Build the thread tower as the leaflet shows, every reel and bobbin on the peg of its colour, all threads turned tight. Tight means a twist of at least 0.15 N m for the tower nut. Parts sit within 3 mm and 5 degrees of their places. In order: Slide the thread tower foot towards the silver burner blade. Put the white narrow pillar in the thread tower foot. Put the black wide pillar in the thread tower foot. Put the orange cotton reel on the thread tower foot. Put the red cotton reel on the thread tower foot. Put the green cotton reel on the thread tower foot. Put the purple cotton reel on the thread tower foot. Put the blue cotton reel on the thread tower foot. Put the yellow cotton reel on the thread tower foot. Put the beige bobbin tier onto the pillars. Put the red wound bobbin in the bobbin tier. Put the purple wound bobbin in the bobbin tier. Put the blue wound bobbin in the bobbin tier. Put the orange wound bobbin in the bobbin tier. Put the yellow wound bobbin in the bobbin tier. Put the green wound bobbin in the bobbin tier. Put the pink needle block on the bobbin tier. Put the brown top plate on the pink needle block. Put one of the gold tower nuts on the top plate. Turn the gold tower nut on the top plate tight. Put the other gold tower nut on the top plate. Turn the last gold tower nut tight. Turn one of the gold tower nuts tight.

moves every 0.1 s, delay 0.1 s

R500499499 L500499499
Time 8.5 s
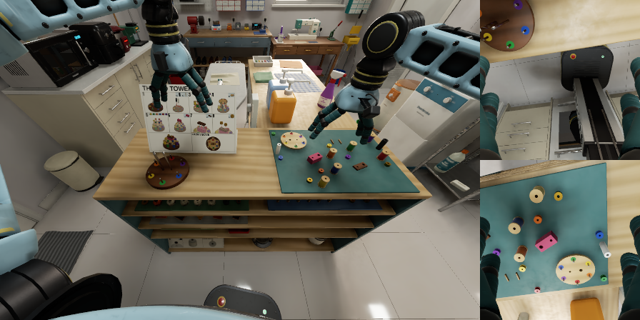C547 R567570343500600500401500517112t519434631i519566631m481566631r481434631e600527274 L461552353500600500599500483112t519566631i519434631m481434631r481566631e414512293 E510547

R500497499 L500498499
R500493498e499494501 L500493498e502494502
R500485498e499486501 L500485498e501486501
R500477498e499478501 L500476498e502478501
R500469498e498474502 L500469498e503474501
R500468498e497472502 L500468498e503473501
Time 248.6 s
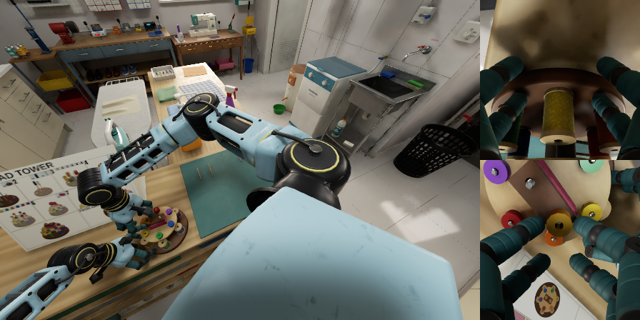C550 R415637299500600500489500401023t519480631i519519631m481517630r481483630e479560336 L411664282521594529419500559060t519538631i519462631m481461631r481538631e403571203 E440550

R505500489500427500500
R507500490500427500500
R509500493500429500500m500501500 Lm500502501
R510500495500434500500t500505500i500495500m500496500r500504500e503497503
R508500497500453500500t500508498i500489497m500490497r500511497 Lm500503501r500496501
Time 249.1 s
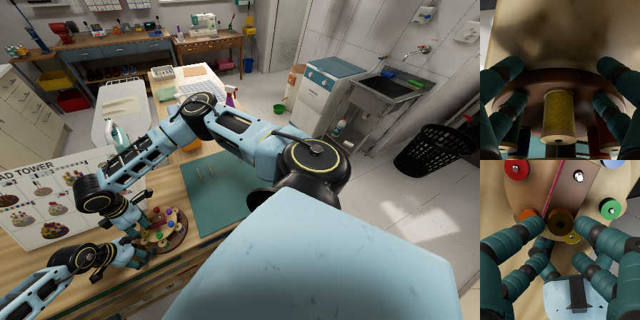C550 R417637295500600500580500440023t519480631i519519631m481519631r481481631e478559336 L411664282521594529419500559060t519538631i519462631m481461631r481538631e403571203 E440550

R504500499500478500500t500517493i500475489m500475489r500525489
R498500501500511500500t500517492i500473486m500474487r500526487
R494500503500539500500t499511495i500480491m500487494r500512494
R492499505500558500500t499511496m500491496r500509496e497502497 Lr500496500
R491499507500568500500i500481492m500492497r500508497e497501497
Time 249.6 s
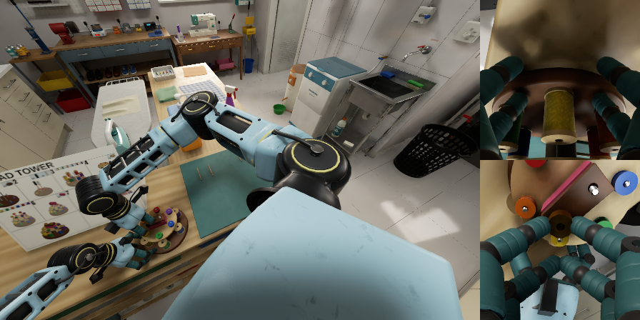C550 R418637294500600500592500460014t519486630i519515631m481506627r481495627e478559336 L411664282521594529419500559060t519538631i519462631m481462631r481539631e403571203 E440550

R493499509500572500500t500510496i500482492m500493497r500507497e499500499
R494500510500573500500t501510497i500483493m500493497
R497500512500573500500t501509497i500484494m500494498r500506498
R499500512500573500500m500495498r500505498
R502499512500573500500t500508497i500486494m500496498r500504498e504500504 Lr500495500
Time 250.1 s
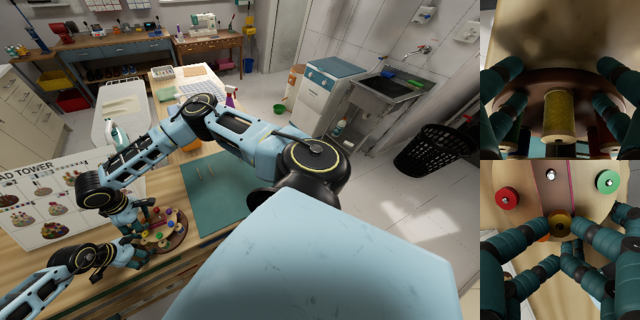C550 R415637298500600500516500401014t519485630i519515631m481506628r481494628e478560336 L411664282521594529419500559060t519538631i519462631m481462631r481538631e403571203 E440550

R504500511500573500500t500507498i500487496m500497499r500503499
R506500510500573500500i500489496m500498499r500502499
R508500509500573500500t500506498m500499499r500501499
R510500507500573500500i500491497m500499500r500500499 Lm500504501
R511500504500573500500t500505498i500492497m500501500r500499500e508503506
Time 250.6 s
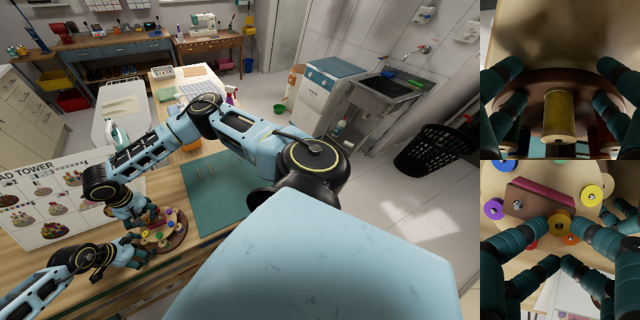C550 R417637302500600500424500435015t519484631i519515631m481507628r481493628e481561338 L411664282521594528419500559060t519538631i519462631m481462631r481538631e403571203 E440550

R511500502500571500500e508501506
R510500499500562500500t500504499i500494498e505500504 Lm500504500
R504500499500526500500t500502500i500498500m500499500
R497500500500485500500t500499500i500501500m500501500r500499500
R492500500500451500500t500497500i500503500m500503500r500497500
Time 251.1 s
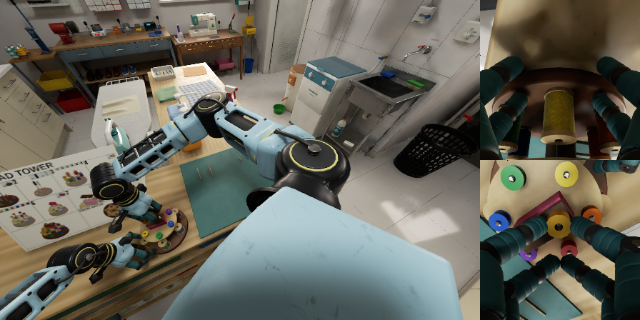C550 R421637303500600500402500518016t519483631i519515631m481508628r481492628e484561340 L411664282521594528419500559060t519538631i519462631m481462631r481538631e402571202 E440550

R489500499500435500500i500503500r500497500e492497494
R489500496500429500500i500503500e489496492
R490500494500428500500e488496491
R492500491500427500500m500505501r500496501
R494500491500427500500m500507502r500494502 Lr500494500
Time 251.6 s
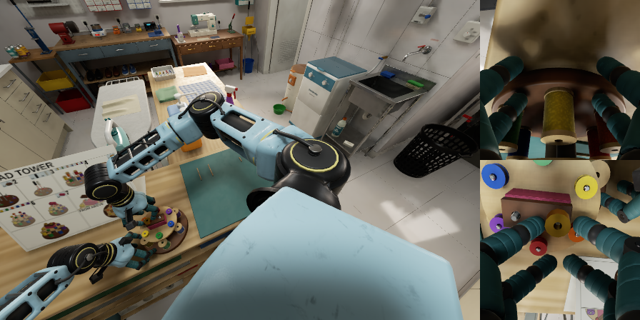C550 R417637302500600500420500440022t519480631i519519631m481511628r481489628e481561338 L411664282521594529419500559060t519538631i519462631m481461631r481538631e403571203 E440550

R496500489500427500500m500507502r500493502 Lm500505501
R498500488500427500500m500505502r500494502e492498493
R500500488500427500500m500503501e493497494
R503500488500427500500m500502501e495496496
R505499489500427500500e499497499
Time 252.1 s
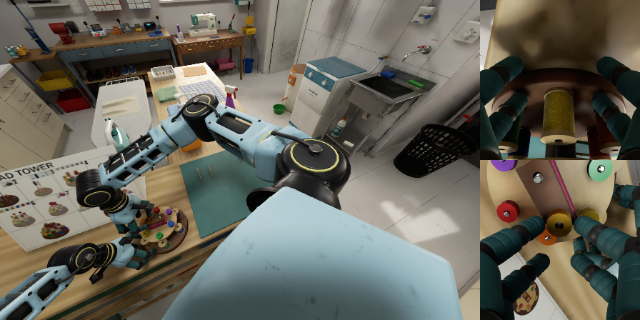C550 R415638298500600500510500401023t519480631i519519631m481518630r481482631e478560335 L411664282521594529419500559060t519538631i519462631m481461631r481538631e403571203 E440550

R507499490500427501500e499496500
R509500493500429500500m500501500r500499500
R510500495500434500500t500505500i500495500m500496500r500504500
R508500497500453500500t500507498i500489497m500490497r500510497
R504500499500478500500t500504500i500496500m500496500r500504500
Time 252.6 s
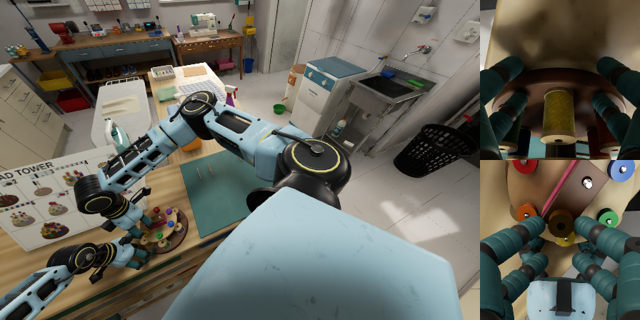C550 R418637294500600500590500456022t519481631i519519631m481519631r481481631e478559336 L411664282521594529419500559060t519538631i519462631m481461631r481538631e403571203 E440550

R498500501500511500500t500505498i500489496m500492497r500508497 Lm500506501
R494500503500539500500t500511495i500480491m500485493r500514493
R492500505500558500500t500514493i500476488m500481490r500518490e497502497
R492500507500568500500t500512495i500478490m500488494r500512494e497501497
R493499509500572500500t500512496r500510496e499499499 Lm500506500
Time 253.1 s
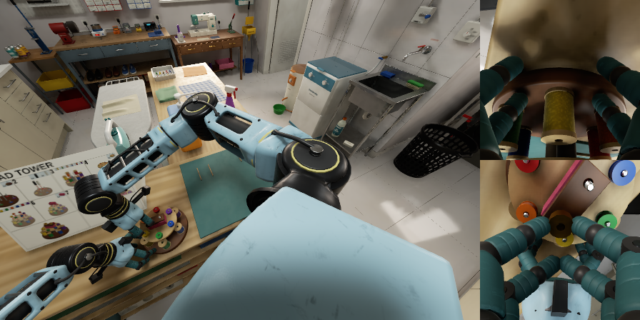C550 R417637295500600500583500444014t519486630i519516631m481506627r481494626e478560336 L411664282521594528419500559060t519538631i519462631m481462631r481538631e403571203 E440550

R494499510500573500500i500478490m500490496 Lr500493500
R497499511500573500500
R499500512500573500500i500479491m500491496r500509496
R502500512500573500500t500511496i500482493m500493497r500507497e506502505
R504500511500573500500t500510497i500484494m500495498r500505498e506502505
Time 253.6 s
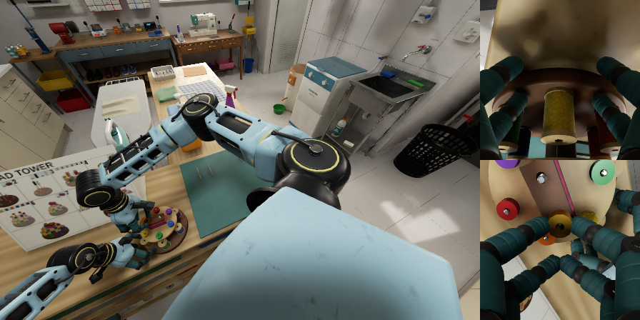C550 R415637299500600500496500400014t519485630i519515631m481506627r481494627e478560336 L411664282521594528419500559060t519538631i519462631m481462631r481538631e403571203 E440550

R506500510500573500500t499509497i500485494m500496498r500504498e507500506
R508500509500573500500t499508497i500486495m500497499r500503499e507502506
R510500507500574500500t500507497i500488495m500499499r500501499e507502506
R511500505500573500500t500507498i500489496r500501500e509502507
R511500502500571500500t500506498i500490496m500500499r500500501e508503506
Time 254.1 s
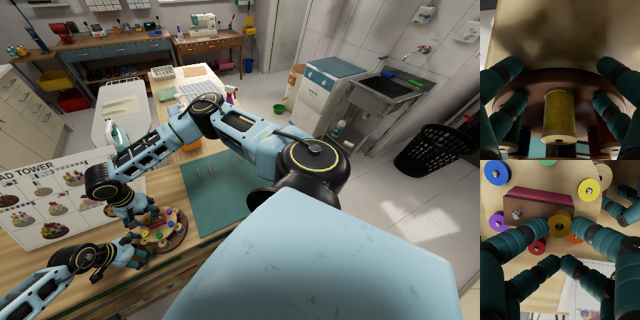C550 R418637303500600500412500453015t518484631i519515631m481506628r481493628e481561339 L411664282521594529419500559060t519538631i519462631m481462631r481539631e402571203 E440550

R510500499500565500500t500508497i500489495m500498499r500502499e506504504 Lr500492500
R507500499500547500500i500488496e505504503
R504500499e502502501
Rt500509497i500488495m500497499r500503498
Rt500510497i500487495m500496499r500504499
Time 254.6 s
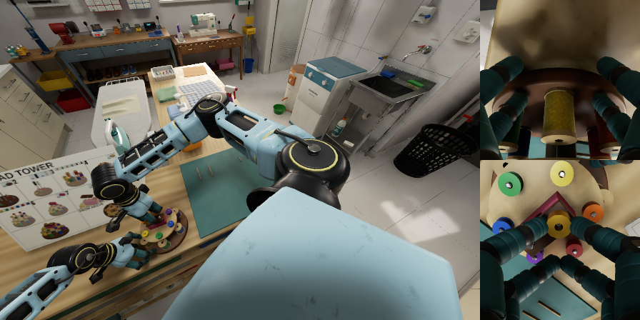C550 R421637303500600500405500530015t519484631i519515631m481507627r481493628e484562341 L411664282521594528419500559060t519538631i519462631m481462631r481539631e402571203 E440550

hold
hold
R497500501500480500500t500505499i500493498m500498499r500502499
R493500501500460500500t500499500i500499500m500500499r500500499
R490500500500442500500t500498500i500502500m500502500r500498500e491496494
